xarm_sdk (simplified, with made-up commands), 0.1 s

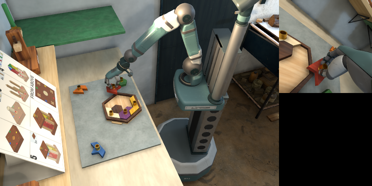R 535 48 94, 1 0 -100, 100 7 1, 15, tips 15 31 124, 24 61 126, 6 62 125. Base. Camera 377 1042 1058, 0 -69 -72, -100 1 -1
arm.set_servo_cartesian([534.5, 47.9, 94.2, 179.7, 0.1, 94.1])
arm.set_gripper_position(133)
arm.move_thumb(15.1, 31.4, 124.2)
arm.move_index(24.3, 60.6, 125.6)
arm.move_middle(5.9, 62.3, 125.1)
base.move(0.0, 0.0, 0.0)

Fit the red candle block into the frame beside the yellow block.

arm.set_servo_cartesian([488.5, 84.1, 97.1, 180.2, 0.1, 99.1])
arm.set_gripper_position(0)
arm.move_thumb(16.1, 43.3, 121.1)
arm.move_index(23.0, 54.1, 123.7)
arm.move_middle(5.8, 56.5, 123.0)
base.move(0.1, 0.0, 0.0)
